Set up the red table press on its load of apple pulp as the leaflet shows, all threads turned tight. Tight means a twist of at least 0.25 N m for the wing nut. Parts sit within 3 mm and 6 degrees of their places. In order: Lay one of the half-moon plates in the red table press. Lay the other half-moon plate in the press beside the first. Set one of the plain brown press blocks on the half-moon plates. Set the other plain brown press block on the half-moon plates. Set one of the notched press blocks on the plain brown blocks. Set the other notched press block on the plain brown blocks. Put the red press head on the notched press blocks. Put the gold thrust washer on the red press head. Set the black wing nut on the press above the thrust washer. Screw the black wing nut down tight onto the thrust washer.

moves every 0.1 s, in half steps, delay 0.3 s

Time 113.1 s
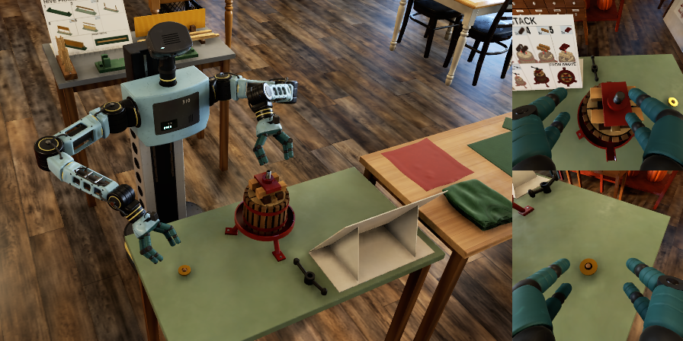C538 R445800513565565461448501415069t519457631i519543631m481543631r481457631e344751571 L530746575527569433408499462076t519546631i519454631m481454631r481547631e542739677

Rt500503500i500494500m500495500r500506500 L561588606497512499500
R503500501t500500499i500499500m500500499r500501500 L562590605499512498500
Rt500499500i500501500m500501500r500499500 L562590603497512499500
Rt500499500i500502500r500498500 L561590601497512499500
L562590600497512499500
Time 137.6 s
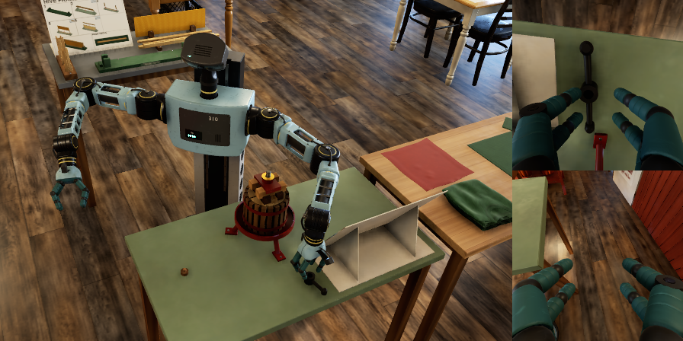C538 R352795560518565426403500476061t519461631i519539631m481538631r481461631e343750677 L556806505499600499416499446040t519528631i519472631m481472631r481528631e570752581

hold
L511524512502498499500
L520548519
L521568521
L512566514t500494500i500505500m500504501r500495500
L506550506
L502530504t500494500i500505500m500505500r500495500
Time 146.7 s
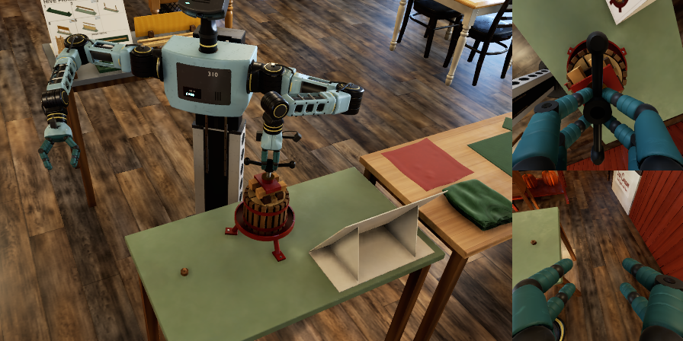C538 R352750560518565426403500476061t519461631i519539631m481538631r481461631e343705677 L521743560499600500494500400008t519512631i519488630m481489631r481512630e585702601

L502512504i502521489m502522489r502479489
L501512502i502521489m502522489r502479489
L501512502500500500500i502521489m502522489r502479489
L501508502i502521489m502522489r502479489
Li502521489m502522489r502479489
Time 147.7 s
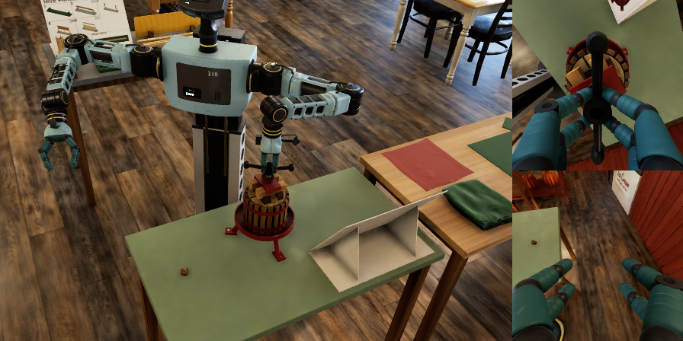C538 R352750560518565426403500476061t519461631i519539631m481538631r481461631e343705677 L521746560500600500495500400008t519512631i519488630m481489631r481512630e585703601

Li502521489m502522489r502479489
L501498502500506500500i502521489m502522489r502479489
L501498502500542500500i502521489m502522489r502479489
L501500502500586500500i502521489m502522489r502479489
L501500502500624500500i502521489m502522489r502479489
L501500502500640500500i502521489m502522489r502479489
L501500502498646501500i502521489m502522489r502479489
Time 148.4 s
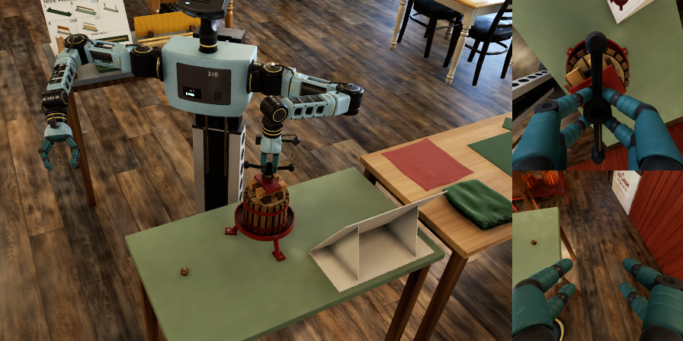C538 R352750560518565426403500476061t519461631i519539631m481538631r481461631e343705677 L521746560500600500490500401008t519511631i519488630m481489631r481512630e585703601

L501500502498648501500i502521489m502522489r502479489
L503500501498648501500i502521489m502522489r502479489
L503500501500648500500i502521489m502522489r502479489
L501500502500646500500i502521489m502522489r502479489
L501500502500646500500i502521489m502522489r502479489
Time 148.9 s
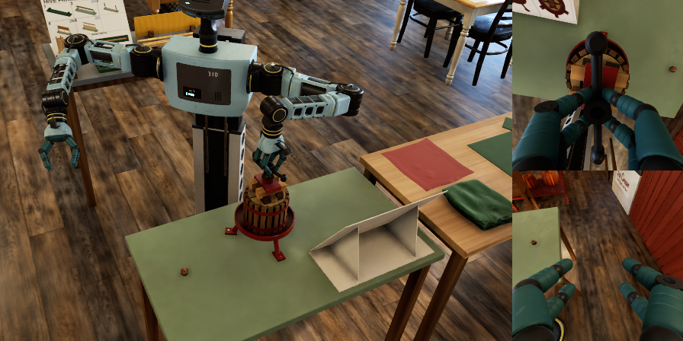C538 R352750560518565426403500476061t519461631i519539631m481538631r481461631e343705677 L521747560500600500409500459008t519511631i519488630m481489631r481512630e585703601

L501500502500648500500i502521489m502522489r502479489
L501502502500642500500t499490496i502517492m502518492r501483492e502496499
L500502500500606500500t500496498i501507497m501507497r501493497
L500500500500560500500t500501500i500499500m500499500r500501500
Lt500503500i500497500m500497500r500503500
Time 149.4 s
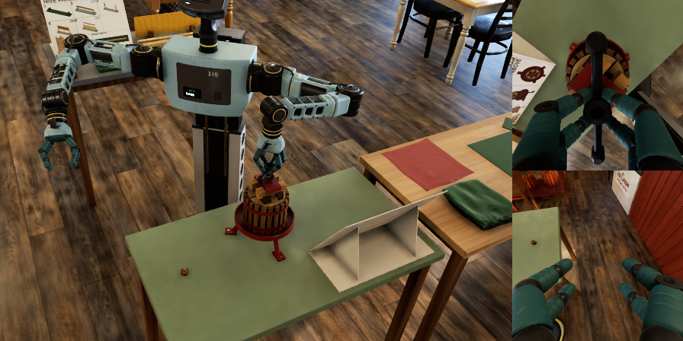C538 R352750560518565426403500476061t519461631i519539631m481538631r481461631e343705677 L521747561500600500418500558008t519511631i519488630m481489631r481512630e585704601

Lt500505500i500496500m500495500r500504500
L501502502t500508500i500493500m500492500r500507500
Lm500492500r500507500
L502500504t500503500i500497500m500496500r500506500
L502496504t500502500i500498500m500498500r500503500
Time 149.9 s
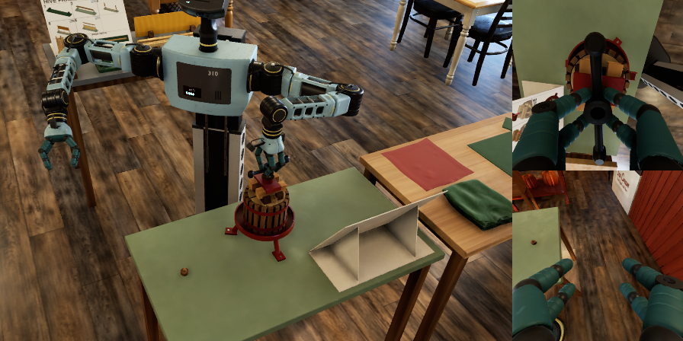C538 R352750560518565426403500476061t519461631i519539631m481538631r481461631e343704677 L521747560500600500444500583016t519516631i519484631m481484631r481516631e585703601

L502480504m500499500r500501500
L501462502
L501450502
L501450502
L501464502
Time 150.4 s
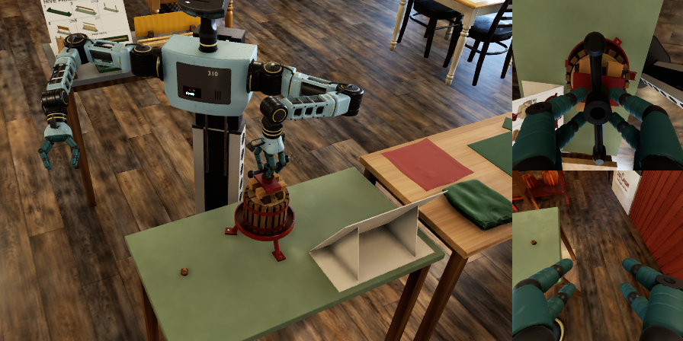C538 R352750560518565426403500476061t519461631i519539631m481538631r481461631e343704677 L521746560500600500444500583027t519522631i519479631m481478631r481522631e585703601

hold
hold
hold
hold
hold
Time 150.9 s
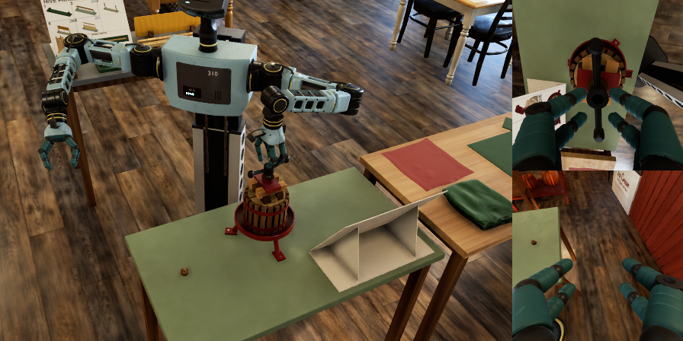C538 R352750560518565426403500476061t519461631i519539631m481538631r481461631e343704677 L521738560500600500444500583027t519522631i519479631m481478631r481522631e584702599

hold
L504500503
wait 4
Lt500498501i500500501r500499501
Lt500485502i500505502m500503504r500496502
Lt500466499i500507507m500506507r500493507
Lt500452489i500509508m500510507r500490508
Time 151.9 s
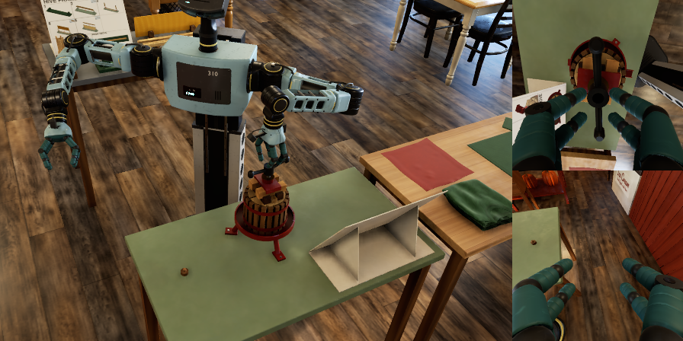C538 R352750560518565426403500476061t519461631i519539631m481538631r481461631e343704677 L521738560500600500444500583027t519522631i519479631m481478631r481522631e584702600

Lt499458484i500508506m500510505r500491506
Lt499473486m500507502
Lt500478484i500513499
Lt499487490i500509500r500497499
Lt495494494i500515496m500505496r500497496
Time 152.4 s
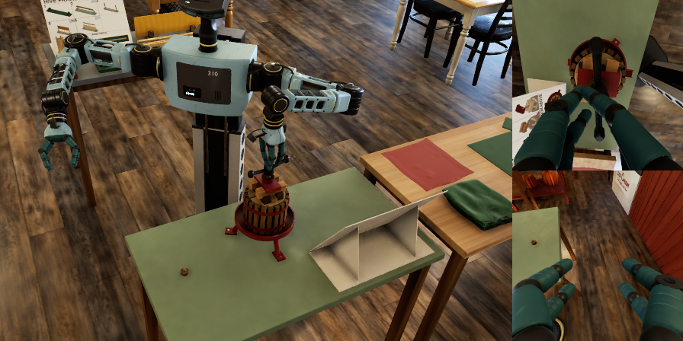C538 R352750560518565426403500476061t519461631i519539631m481538631r481461631e343704677 L522738560500600500444500583000t519483630i519473641m481486640r481513640e584702600

Lt490506499i500517485m500502486r500499485
Lt487514502i500515471m500501472r500501472
Lt488517502i500512470m500495472r500504471
Lt493512501i500506476r500505479
Lt496507500i500500490
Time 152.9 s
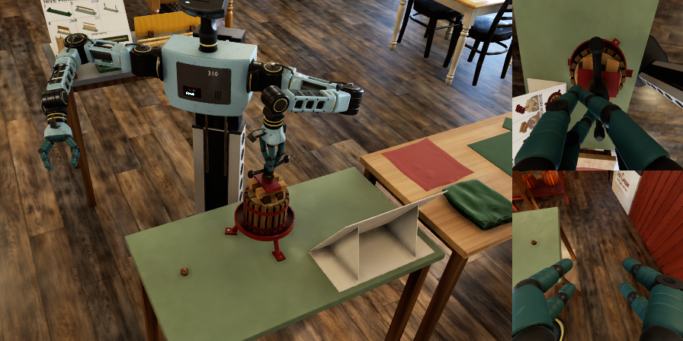C538 R352750560518565426403500476061t519461631i519539631m481538631r481461631e343704677 L521738560500600500444500583000t512485629i519477636m481493633r481508632e584702600

Lt498503501i500498497m500496497r500502495
Li500500497m500498497
L505502493m500500497
L510504472498500501500t499498500i500502497
L514512456t499499500i500501498m500500499
